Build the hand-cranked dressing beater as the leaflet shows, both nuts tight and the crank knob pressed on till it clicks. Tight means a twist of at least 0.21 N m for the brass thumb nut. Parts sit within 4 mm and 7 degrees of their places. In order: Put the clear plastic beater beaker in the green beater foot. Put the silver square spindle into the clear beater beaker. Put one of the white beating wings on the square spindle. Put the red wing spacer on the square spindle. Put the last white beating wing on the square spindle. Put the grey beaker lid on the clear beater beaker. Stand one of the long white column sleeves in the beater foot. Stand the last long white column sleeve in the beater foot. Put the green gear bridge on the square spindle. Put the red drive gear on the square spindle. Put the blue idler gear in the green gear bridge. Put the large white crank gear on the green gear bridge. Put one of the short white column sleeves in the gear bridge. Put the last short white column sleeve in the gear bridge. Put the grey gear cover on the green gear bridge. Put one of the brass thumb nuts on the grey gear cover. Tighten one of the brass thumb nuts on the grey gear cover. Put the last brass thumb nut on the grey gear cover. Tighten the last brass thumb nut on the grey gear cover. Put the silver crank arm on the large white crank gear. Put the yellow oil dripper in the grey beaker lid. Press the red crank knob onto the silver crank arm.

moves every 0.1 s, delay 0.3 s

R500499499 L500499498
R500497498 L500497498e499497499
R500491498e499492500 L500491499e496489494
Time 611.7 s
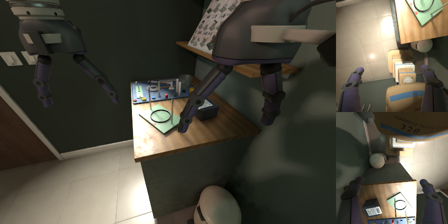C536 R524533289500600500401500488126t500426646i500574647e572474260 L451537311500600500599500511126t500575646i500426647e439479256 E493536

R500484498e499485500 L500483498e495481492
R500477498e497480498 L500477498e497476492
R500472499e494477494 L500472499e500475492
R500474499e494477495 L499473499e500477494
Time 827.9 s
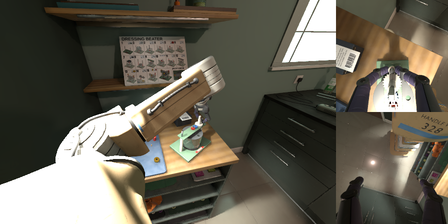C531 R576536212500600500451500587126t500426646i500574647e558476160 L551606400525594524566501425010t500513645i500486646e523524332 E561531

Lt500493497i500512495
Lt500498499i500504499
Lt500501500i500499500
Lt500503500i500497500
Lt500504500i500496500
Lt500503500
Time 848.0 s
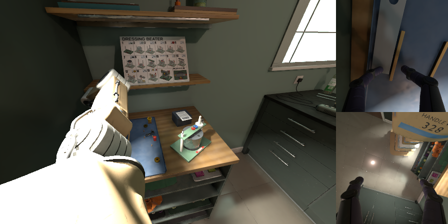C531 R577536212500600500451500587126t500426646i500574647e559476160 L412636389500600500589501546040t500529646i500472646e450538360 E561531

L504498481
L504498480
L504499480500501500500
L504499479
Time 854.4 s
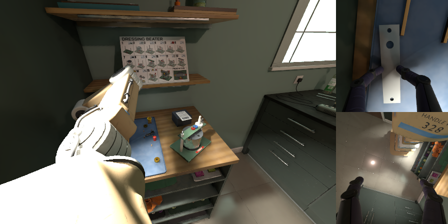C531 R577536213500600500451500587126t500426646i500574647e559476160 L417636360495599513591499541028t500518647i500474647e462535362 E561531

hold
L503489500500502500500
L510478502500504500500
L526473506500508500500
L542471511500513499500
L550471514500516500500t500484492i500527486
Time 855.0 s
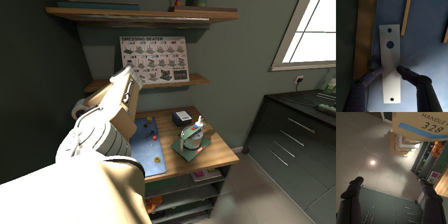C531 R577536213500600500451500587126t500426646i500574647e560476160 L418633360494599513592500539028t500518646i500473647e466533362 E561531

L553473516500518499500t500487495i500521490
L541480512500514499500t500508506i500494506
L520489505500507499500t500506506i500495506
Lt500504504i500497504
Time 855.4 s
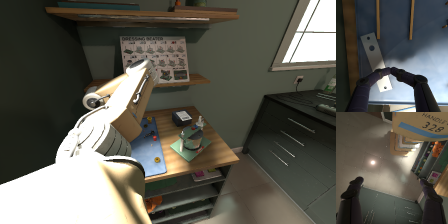C531 R577536212500600500451500587126t500426646i500574647e559476160 L436622365497599514598500521000t500503640i500492641e486525357 E561531

L499499499t500499502i500502502
Lt500496500i500505500
Li500505500
Li500506500
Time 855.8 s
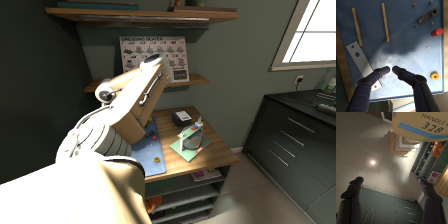C531 R577536213500600500451500587126t500426646i500574647e559476160 L444618368499599514599500512004t500508646i500488647e491524355 E561531

L495496497500498500500t500492496i500512494
L487493495500495500500t500484492i500523487
L475500491500489500500t500490494i500516490
L464512487500483500500t500506499i500498498
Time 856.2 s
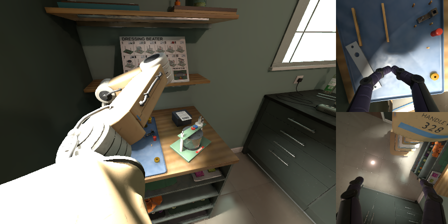C531 R577536212500600500451500587126t500426646i500574647e559476160 L444618368499599514599499512000t500506646i500492647e491523355 E561531

L459519485500481500500t500521500i500481500
L459520484500481501500t500525501i500476501
L467517487501484501500t500519501i500480502
L479513491501490501500
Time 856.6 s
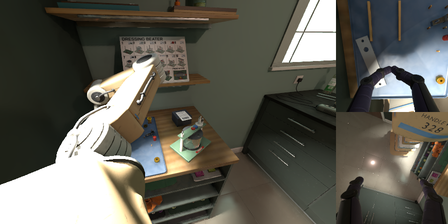C531 R577536213500600500451500587126t500426646i500574647e559476160 L432621364497599513595499531000t500508645i500493645e478527360 E561531

L489508494500494501500t500502500
Li500499500
L499499498
Lt500499500
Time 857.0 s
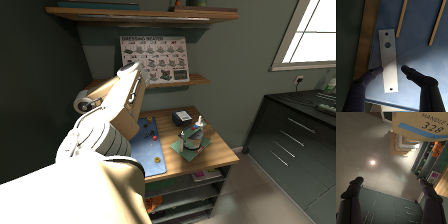C531 R577536212500600500451500587126t500426646i500574647e560476160 L420629360493599512587500549042t500530646i500471647e468532361 E561531

hold
L499505499
L499513499
L499515499
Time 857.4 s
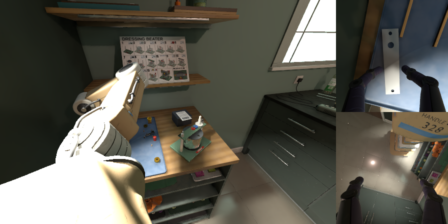C531 R577536213500600500451500587126t500426646i500574647e559476160 L419629359493599512586500550042t500530646i500471647e468532361 E561531

L499514499501501500500
L500509499
L500502499
hold
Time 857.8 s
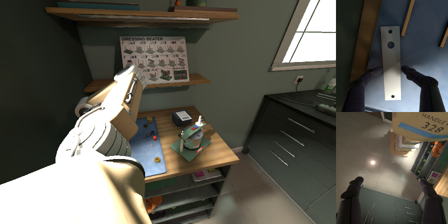C531 R577536213500600500451500587126t500426646i500574647e559476160 L419636359493599512587500550042t500529646i500471647e466535362 E561531

Lt500498500i500503500
Lt500495500i500505500
Li500505500
Lt500495500i500505500
Lt500495500i500506500
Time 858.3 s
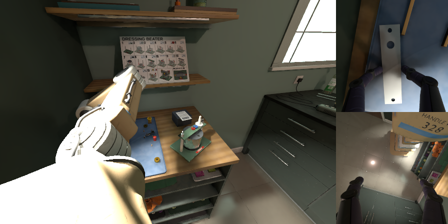C531 R577536212500600500451500587126t500426646i500574647e559476160 L419637359493599512587500550038t500527646i500473647e465535362 E561531

Lt500495500
Lt500495500i500506500
L500500499500500499500t500498500i500501499
Lt500493497i500513496
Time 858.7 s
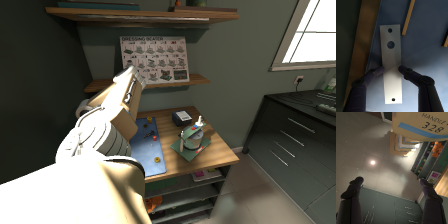C531 R577536213500600500451500587126t500426646i500574647e559476160 L419636360493599512587500550028t500521646i500476647e465535362 E561531

L500500499t500483493i500526489
Lt500475488i500539481
Lt500474487i500539480
hold
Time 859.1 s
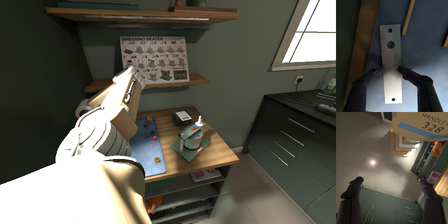C531 R577536213500600500451500587126t500426646i500574647e559476160 L419636360493599512587500550028t500521646i500476647e465535362 E561531

hold
L500491499t500474488
L500483499
L500479499
L503478499
L512477503500504500500
L524476506500509500500
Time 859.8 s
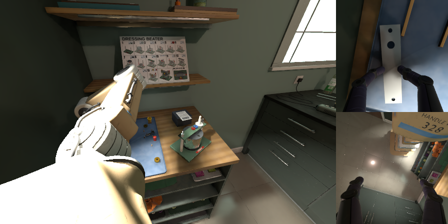C531 R577536213500600500451500587126t500426646i500574647e559476160 L419632359493599512587500550028t500520646i500476647e467533362 E561531

L538474511500513500500
L548474514500517499500
L552475515499518499500
L556475516499520499500
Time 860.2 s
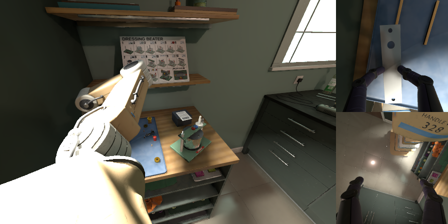C531 R577536212500600500451500587126t500426646i500574647e560476160 L427622362494599513591500542028t500520646i500476647e480527359 E561531

L556476516500520500500e545483472
L556477517500520500500e537476468
L555477517500520499500e530476468
L555477516500520499500e526484470
